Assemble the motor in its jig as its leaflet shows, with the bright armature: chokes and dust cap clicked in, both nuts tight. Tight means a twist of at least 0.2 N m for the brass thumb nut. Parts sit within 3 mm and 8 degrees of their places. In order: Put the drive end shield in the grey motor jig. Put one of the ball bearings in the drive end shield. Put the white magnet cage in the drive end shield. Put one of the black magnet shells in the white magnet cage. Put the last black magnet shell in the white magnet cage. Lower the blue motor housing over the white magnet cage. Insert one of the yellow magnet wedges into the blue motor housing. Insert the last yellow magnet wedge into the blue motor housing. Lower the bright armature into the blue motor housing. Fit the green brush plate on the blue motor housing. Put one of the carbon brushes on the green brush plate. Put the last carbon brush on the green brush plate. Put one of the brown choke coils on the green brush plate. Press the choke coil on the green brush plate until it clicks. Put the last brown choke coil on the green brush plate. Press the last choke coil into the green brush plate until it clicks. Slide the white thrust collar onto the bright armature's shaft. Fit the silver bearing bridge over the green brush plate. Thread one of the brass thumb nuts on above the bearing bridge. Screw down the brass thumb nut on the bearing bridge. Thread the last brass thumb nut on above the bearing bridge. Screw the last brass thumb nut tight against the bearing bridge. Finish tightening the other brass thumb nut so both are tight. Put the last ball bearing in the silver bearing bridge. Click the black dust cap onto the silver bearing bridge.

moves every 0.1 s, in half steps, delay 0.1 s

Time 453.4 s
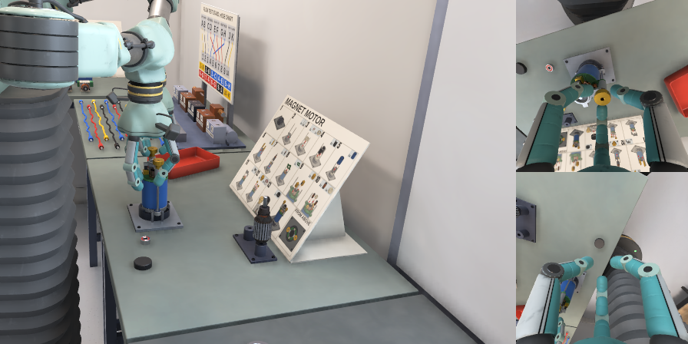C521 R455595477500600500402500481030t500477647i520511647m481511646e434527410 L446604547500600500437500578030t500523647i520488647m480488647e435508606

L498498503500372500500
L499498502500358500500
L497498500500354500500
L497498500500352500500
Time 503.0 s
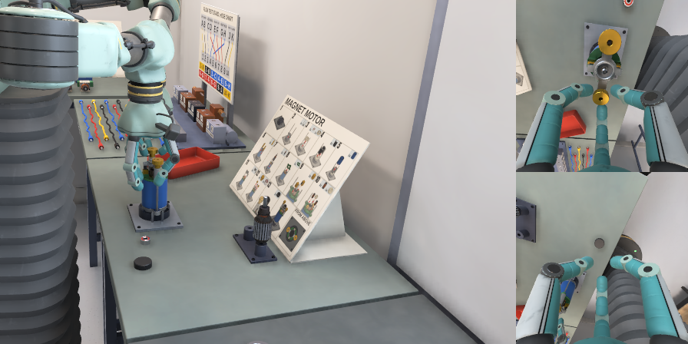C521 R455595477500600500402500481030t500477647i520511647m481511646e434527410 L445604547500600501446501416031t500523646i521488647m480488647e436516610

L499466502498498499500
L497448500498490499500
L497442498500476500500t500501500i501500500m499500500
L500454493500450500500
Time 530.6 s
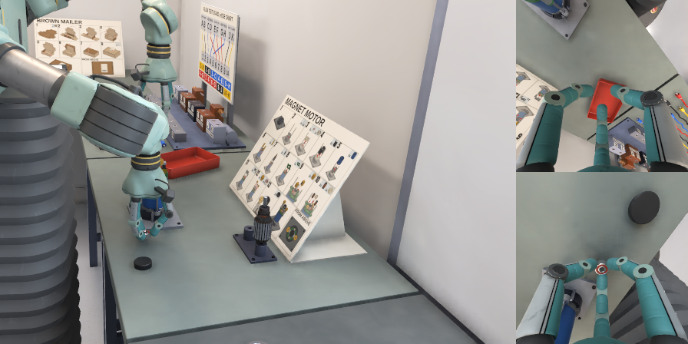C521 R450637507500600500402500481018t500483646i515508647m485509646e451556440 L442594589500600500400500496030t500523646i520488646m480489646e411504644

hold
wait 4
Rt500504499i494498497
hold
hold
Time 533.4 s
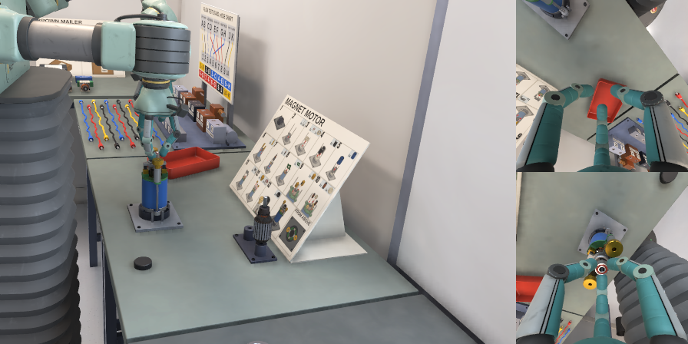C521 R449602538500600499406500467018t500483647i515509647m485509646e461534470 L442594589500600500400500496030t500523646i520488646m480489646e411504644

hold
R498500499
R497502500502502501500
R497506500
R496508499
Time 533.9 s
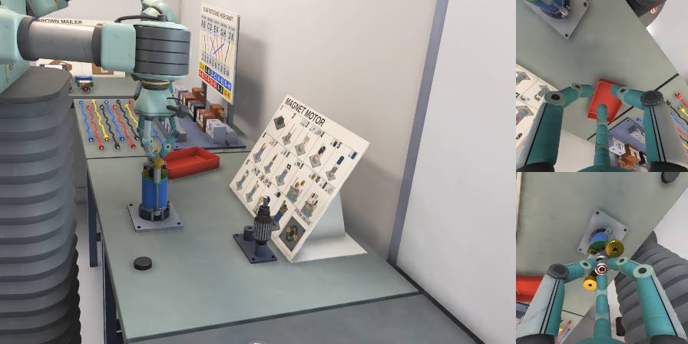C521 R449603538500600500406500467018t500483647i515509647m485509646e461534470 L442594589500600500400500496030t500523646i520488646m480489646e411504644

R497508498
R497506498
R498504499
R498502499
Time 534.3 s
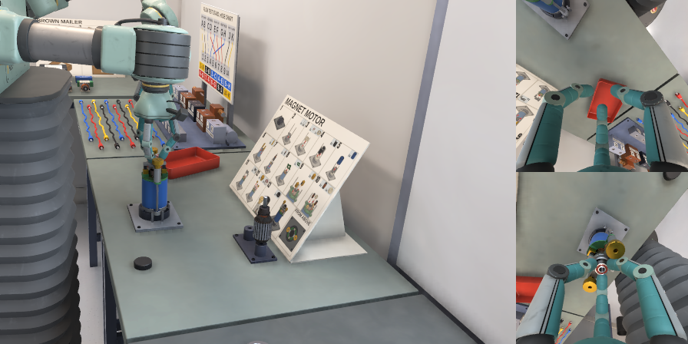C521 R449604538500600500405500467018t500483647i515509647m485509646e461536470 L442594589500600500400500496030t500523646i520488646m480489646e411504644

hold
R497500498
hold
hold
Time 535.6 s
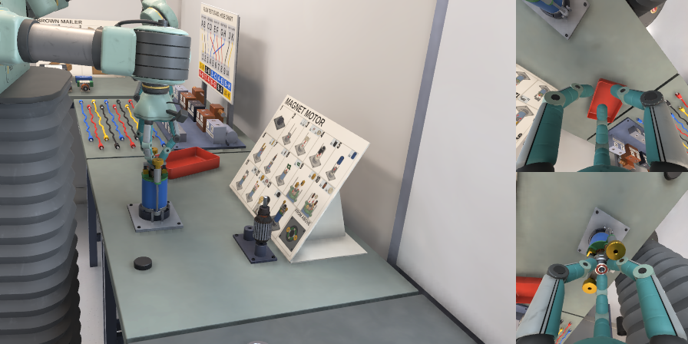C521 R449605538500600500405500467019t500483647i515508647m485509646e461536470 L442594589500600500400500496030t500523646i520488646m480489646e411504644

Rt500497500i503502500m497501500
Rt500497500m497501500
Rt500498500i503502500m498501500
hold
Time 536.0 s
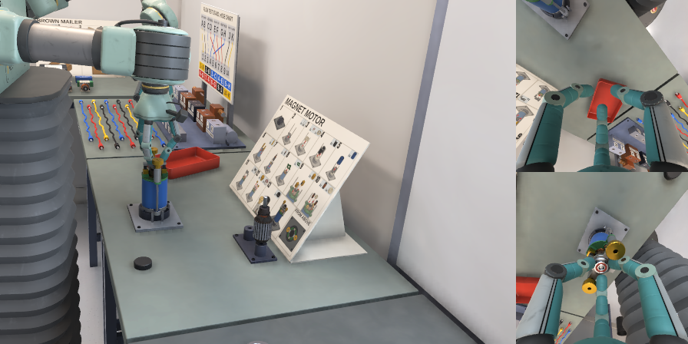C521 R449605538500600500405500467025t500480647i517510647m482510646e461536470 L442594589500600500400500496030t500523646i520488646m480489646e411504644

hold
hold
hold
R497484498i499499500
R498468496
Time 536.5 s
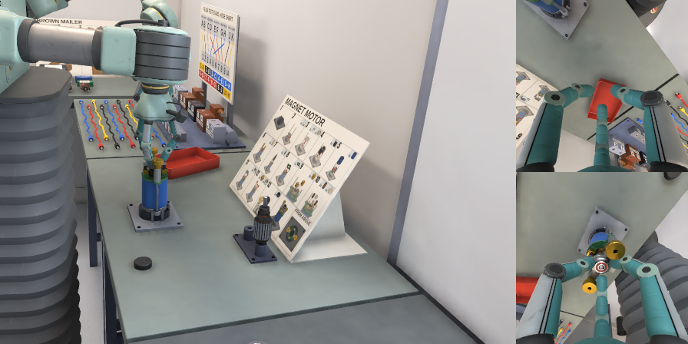C521 R449605538500600500405500467027t500479647i519511647m482510646e461536470 L442594589500600500400500496030t500523646i520488646m480489646e411504644

R499454487
R501450471500498500500t500496500i503502500m497502501
R503460441498496499500t500490500i509505500m491505501
R506476411500494500500m492505500
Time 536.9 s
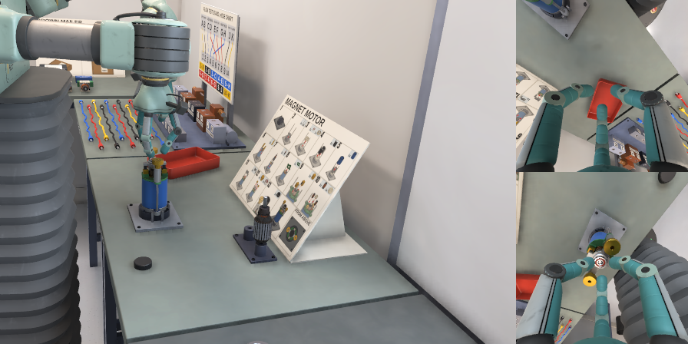C521 R449599537500600500406500467027t500478647i518511647m481511646e461532468 L442594589500600500400500496030t500523646i520488646m480489646e411504644

R508492384500492500500
R509504369500492500500
R508522366500492500500
R508544371500492500500
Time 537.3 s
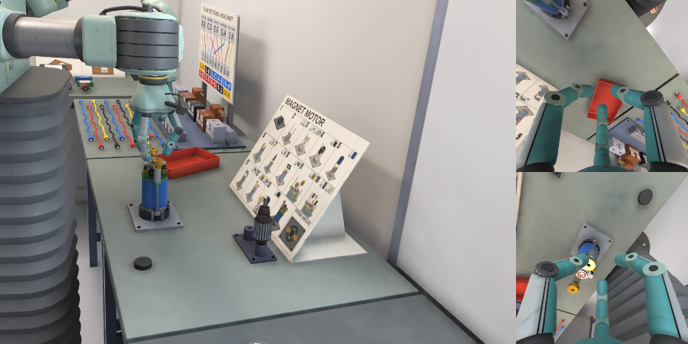C521 R450597521500600500407500463045t500469647i527515647m474515646e458530451 L442594589500600500400500496030t500523646i520488646m480489646e411504644

R508566381500492500500
R508582388
R506592397498494499500
R506598401498494499500
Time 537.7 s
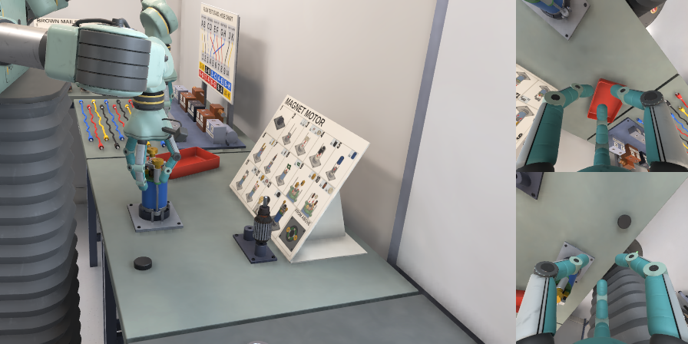C521 R452606501500600501409500460046t500469647i527515647m473515646e450534431 L442594589500600500400500496030t500523646i520488646m480489646e411504644

R505604413498494499500
R503604426500494500500
R501588450
R500566473e488528489
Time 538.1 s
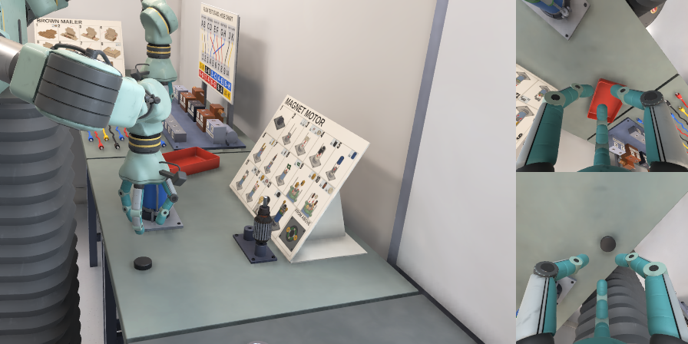C521 R453623486500600500410500457046t500469647i527515647m473515646e442543420 L442594588500600500400500496030t500523646i520488646m480489646e411504644

R498536489
hold
R497504500
hold
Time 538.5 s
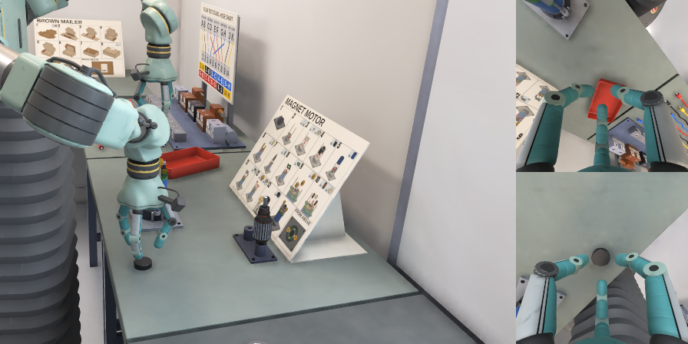C521 R453632482500600500410500456046t500469647i527515647m473515646e441546418 L442594588500600500400500496030t500523646i520488646m480489646e411504644

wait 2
L497498500
hold
R499496502
R500496503
hold
R499498502
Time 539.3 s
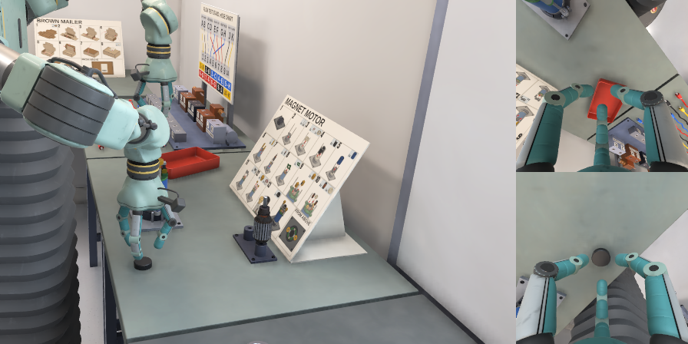C521 R453632483500600500410500456046t500469647i527515647m473515646e441546418 L442594589500600500400500496030t500523646i520488646m480489646e411504644

hold
hold
R496508502
R496518502
R496532502
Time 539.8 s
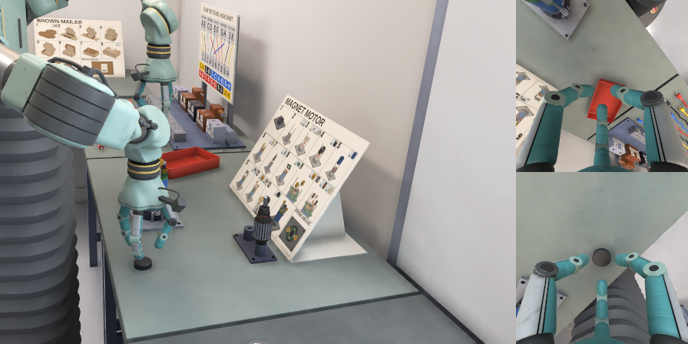C521 R453633483500600500410500456046t500469647i527515647m473515646e441547419 L442594589500600500400500496030t500523646i520488646m480489646e411504644

R497540500
R497538500
R497530500
R497516500
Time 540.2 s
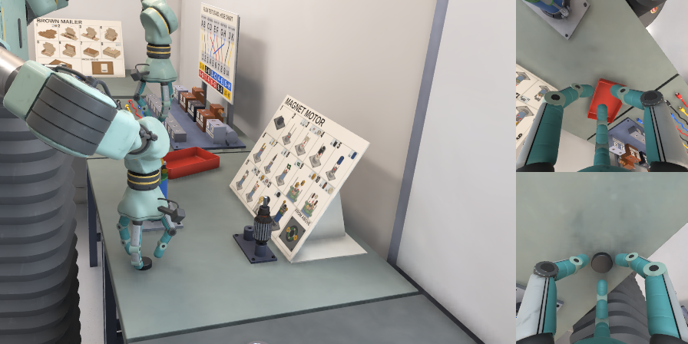C521 R453638483500600500410500456046t500469647i527515647m473515646e441550420 L442594589500600500400500496030t500523646i520488646m480489646e411504644

hold
hold
Rt500505499i495497499m503498500
Rt500506499m504498500
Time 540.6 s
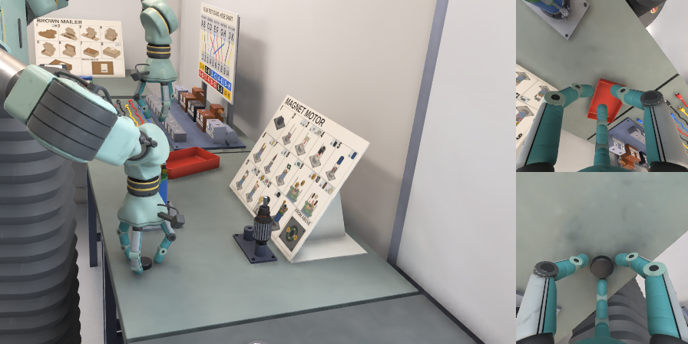C521 R453641483500600500410500456046t500469647i527515647m473515646e441552420 L442594589500600500400500496030t500523646i520488646m480489646e411504644

Rt500505500i495497500m504498500
Rt500504500i496498500m504498500
Rt500504500i496498500m504498500
Rt500499500i499500500m504498500
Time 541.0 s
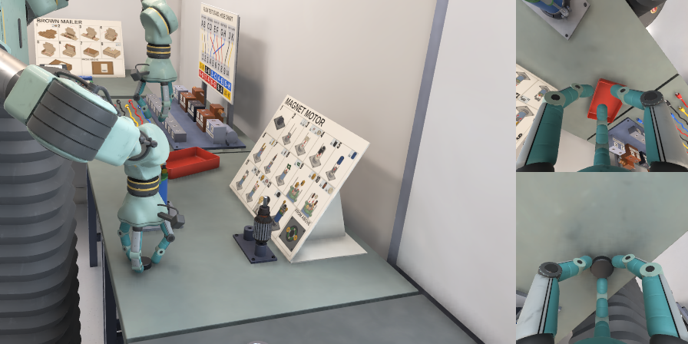C521 R453641483500600500410500456035t500475647i522513647m478513646e441552420 L442594589500600500400500496030t500523646i520488646m480489646e411504644

Rt500501499i497498498m502499499
Rt500505498i493496497m506496497
Rm505497497
R498494499i494497498
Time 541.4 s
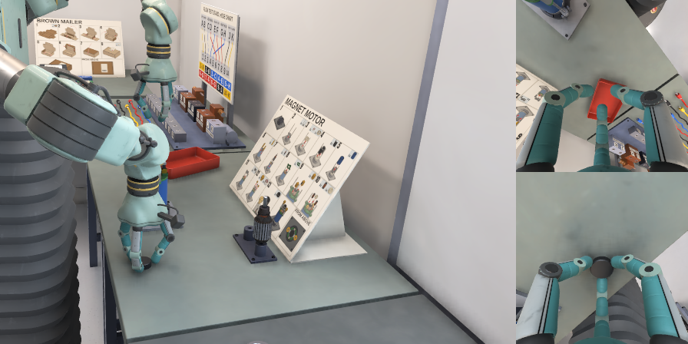C521 R453641483500600500410500456032t500476646i521512646m479512646e441552420 L442594589500600500400500496030t500523646i520488646m480489646e411504644

R498490499
R498482499
R499478502
R499478502
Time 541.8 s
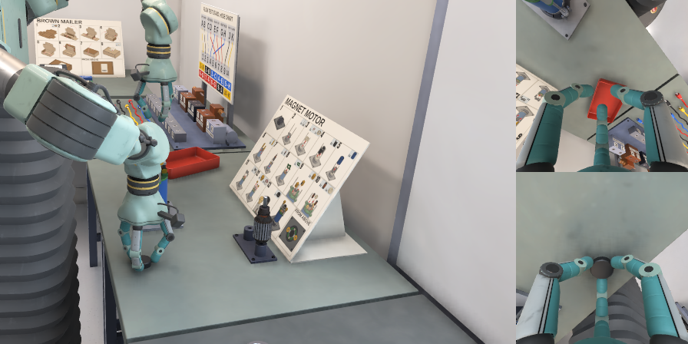C521 R453640483500600500410500456032t500476646i520512646m479512646e441551420 L442594589500600500400500496030t500523646i520488646m480489646e411504644

R497480500
R497486500
hold
hold
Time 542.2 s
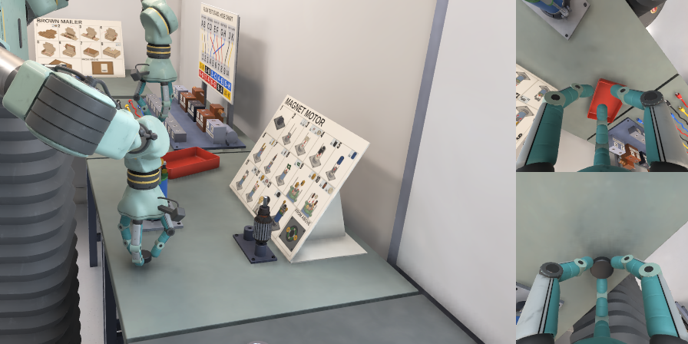C521 R453637483500600500410500456032t500476646i520512646m479512646e441550419 L442594589500600500400500496030t500523646i520488646m480489646e411504644

hold
R498484513
R497466529498502499500
R494440554498504499500
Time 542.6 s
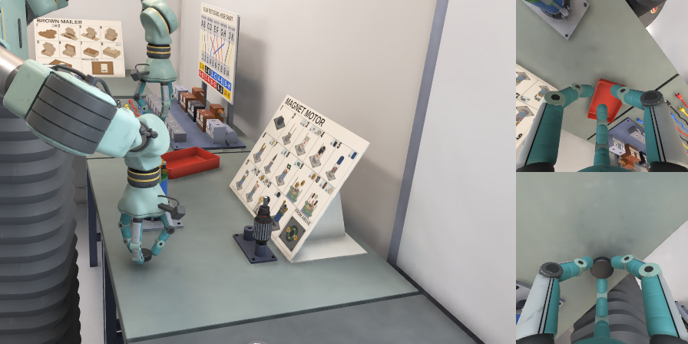C521 R453636484500600500410500456032t500476646i520512646m479512646e441549420 L442594589500600500400500496030t500523646i520488646m480489646e411504644

R492420575
R488406590500506500500
R489398595
R488396597500506500500
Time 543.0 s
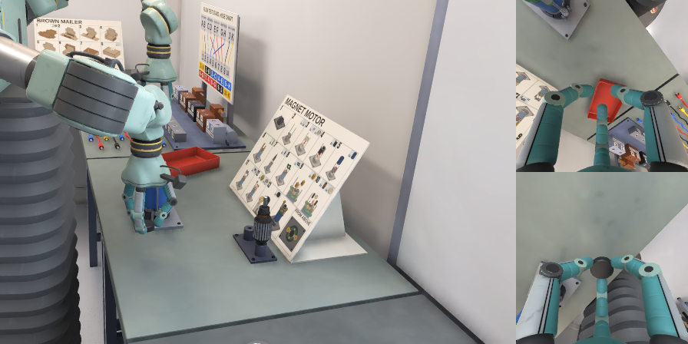C521 R452623496500600500409500458032t500476646i520512646m479512646e447545427 L442594589500600500400500496030t500523646i520488646m480489646e411504644

R489396595500506500500
R489398595500506500500i495496498m505498499e543442592
R491398596500506500500
R489400600500506500500
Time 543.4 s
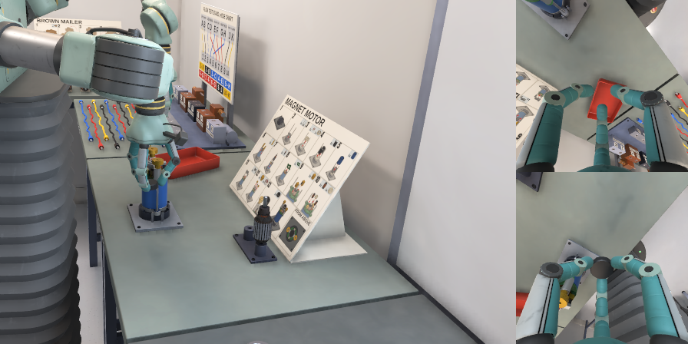C521 R451607511500600500408500461032t500477646i521512646m479512646e455537441 L442594589500600500400500496030t500523646i520488646m480489646e411504644

R489406602500506500500
R488428604500506500500
R489456602500506500500i494496498m506497498
R489502585
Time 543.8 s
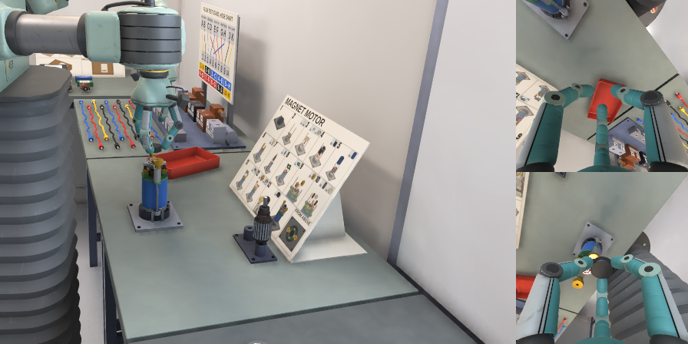C521 R450593528501600500406500465032t500477646i521511646m479512646e459528457 L442594589500600500400500496030t500523646i520488646m480489646e411504644

R494540561502504501500
R496558534
R498554513i493496497
R497534500t500505498
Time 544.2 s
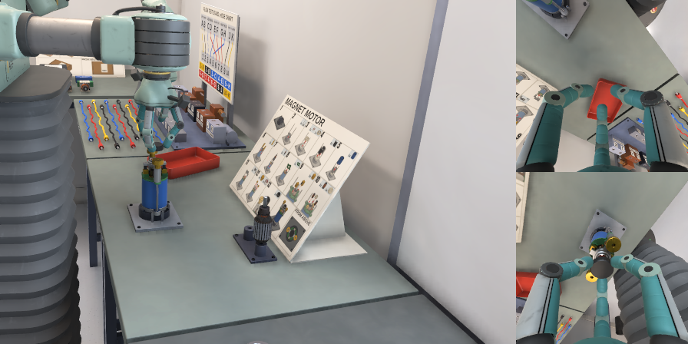C521 R450600538500600500406500467032t500476646i521511647m479512646e461532470 L442595589500600500400500496030t500523646i520488646m480489646e411504644

hold
hold
hold
R498498499
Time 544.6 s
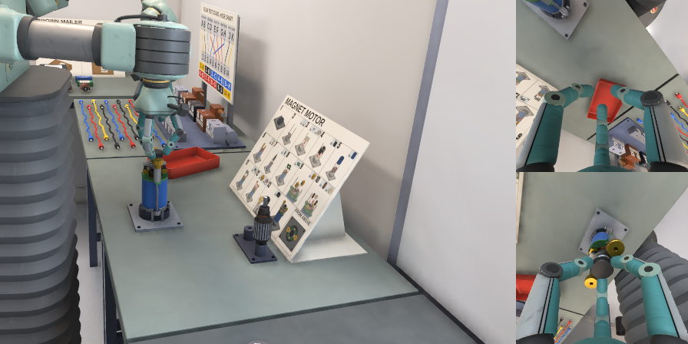C521 R449602538500600500406500466032t500477646i521511646m479512646e461534470 L442594589500600500400500496030t500523646i520488646m480489646e411504644

hold
R498498499
hold
R497498498
R498498496m506496497
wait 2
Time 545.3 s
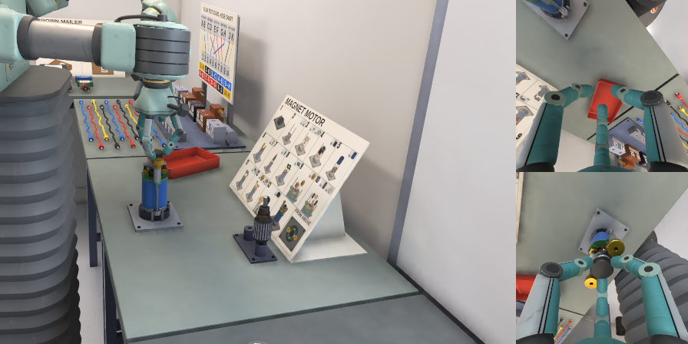C521 R449602538500600500406500467032t500477646i521511646m479512646e461534470 L442595589500600500400500496030t500523646i520488646m480489646e411504644

hold
R497500498500504500500
R497502498500508500500
R496504499
R497506498
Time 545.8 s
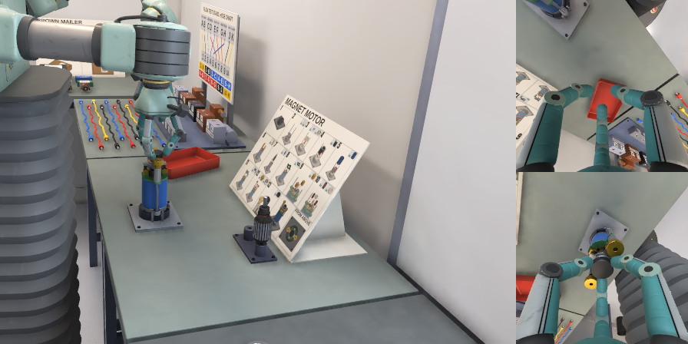C521 R449602538500600500405500468031t500477646i521511646m479512646e461534470 L442595589500600500400500496030t500523646i520488646m480489646e411504644

R497508498
R497510498
R497510498
R498508499
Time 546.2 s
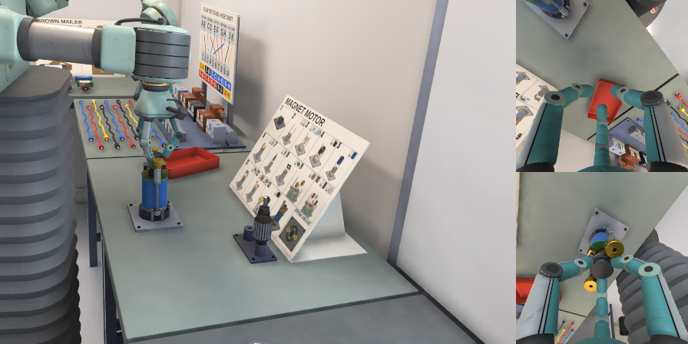C521 R449604538500600500405500470031t500477646i520511646m479512646e461536470 L442595589500600500400500496030t500523646i520488646m480489646e411504644

hold
R498502499
hold
hold
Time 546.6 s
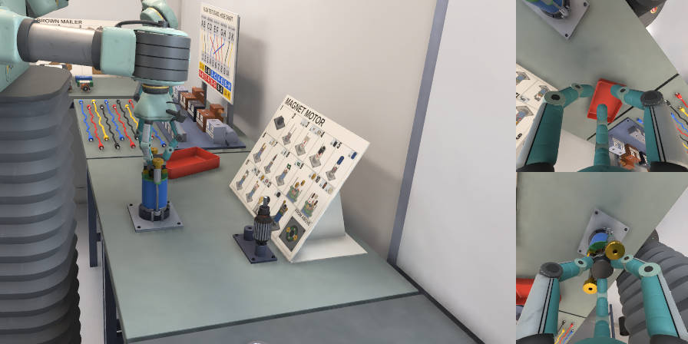C521 R449605538500600500405500470032t500477646i520511646m479512646e461537470 L442594589500600500400500496030t500523646i520488646m480489646e411504644

hold
Rt500507498i491495497m508495497
Rt500513495i482491492m516490492
R498500499t500520490i474486484m525485485
R498502499t500520490
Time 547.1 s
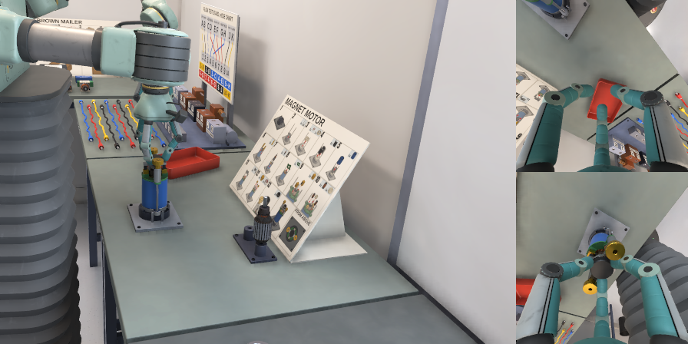C521 R449605538500600500405500470030t500477646i520511646m479512646e461537470 L442595589500600500400500496030t500523646i520488646m480489646e411504644

R498506499
R498508499i475486485
R498510499m525485485
R498514499
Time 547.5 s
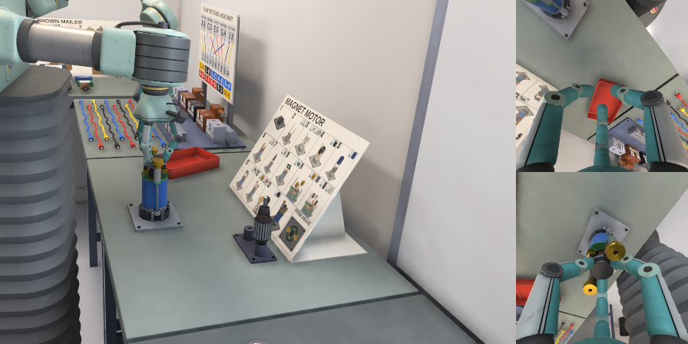C521 R449606538500600500405500470029t500478645i519511646m480512645e461537470 L442594589500600500400500496030t500523646i520488646m480489646e411504644

hold
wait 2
R497506498t500514494i481490490m519489490
R497500498t500508498i489494496m511493496
R497496498t500501500i497499499m503498499
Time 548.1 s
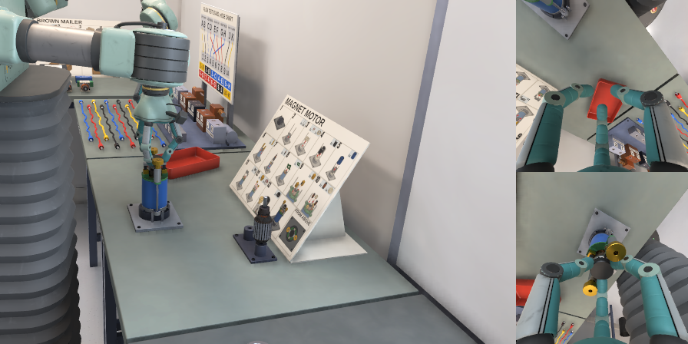C521 R449606538500600500405500470029t500478645i519511645m480512645e461537470 L442594589500600500400500496030t500523646i520488646m480489646e411504644

R500494497
R500492497
R498490499t500503499
Ri497498499
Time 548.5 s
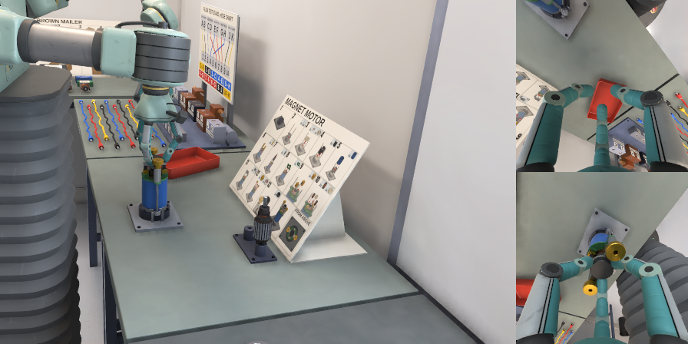C521 R449605538500600500405500470032t500476646i520512646m479513646e461537470 L442595589500600500400500496030t500523646i520488646m480489646e411504644

Rm504497499
hold
Ri496498499
Ri495498499m504496498
hold
Rt500502499i498499499m502498499
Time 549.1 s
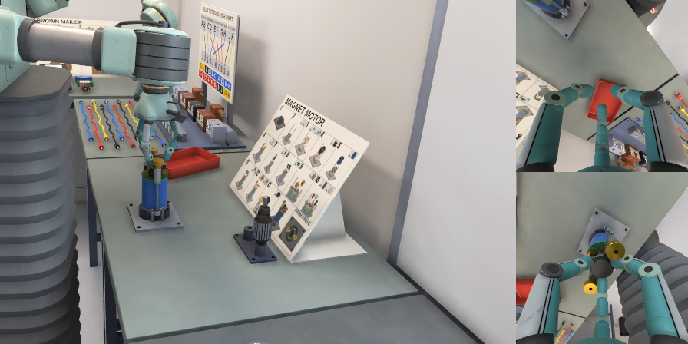C521 R449605538500600500405500470033t500476646i521512647m479513647e461536470 L442594589500600500400500496030t500523646i520488646m480489646e411504644

Rt500501500i500500499m500501500
Rt500498500i502501500m499501500
Rt500497500i503501500m497501500
Rt500496500i503502500m496501500
Rm497501500
Rm497501500
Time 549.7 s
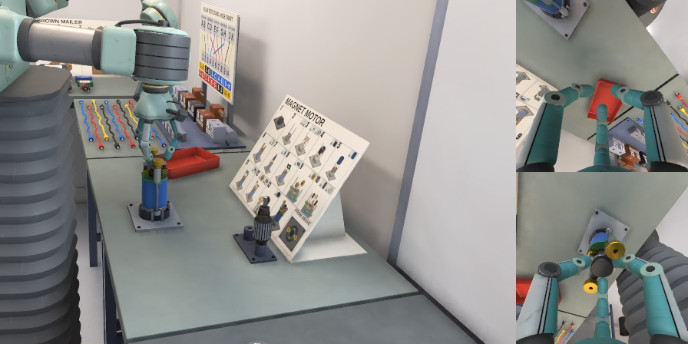C521 R449605538500600500405500470038t500473646i523513647m477515647e461536470 L442594589500600500400500496030t500523646i520488646m480489646e411504644

hold
R497490498m498500500
R497476498
R499450492
R502422484m499499500
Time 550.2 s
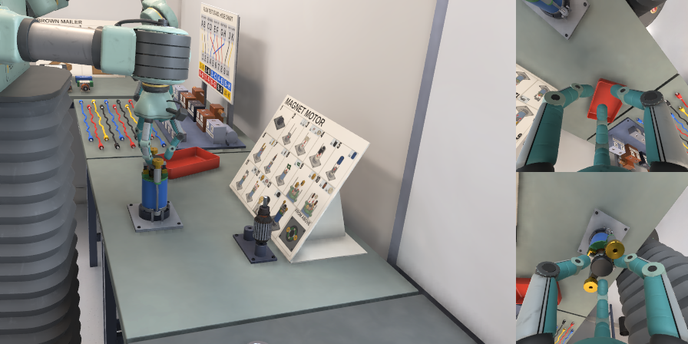C521 R449603538500600500405500470042t500472646i524515647m474516646e461534469 L442595589500600500400500496030t500523646i520488646m480489646e411504644

R504400466t500491500i508504500m493503500
R509390443t500483500i515508500m486508500
R512396420m488507500
R515412403
